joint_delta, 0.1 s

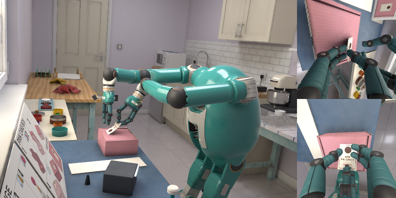R joints 88 29 -56 57 81 -91 133, 591 -58 138, 2 15 -99, 1 -99 -15, 20, tips 0 -18 145, 12 19 146, -12 18 147. L joints 90 18 -71 89 -134 97 89, 525 -58 134, 57 12 -81, 82 2 58, 0, tips 0 8 145, 12 -6 147, -12 -6 147. Torso joints 479. Base. Camera 894 1283 560, -35 -91 -21, -94 34 9

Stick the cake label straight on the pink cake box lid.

R501493468545464483550498t500500500i500499500m500499500 L487498488515486501518501t500498499i500502499m500503499 B500500500
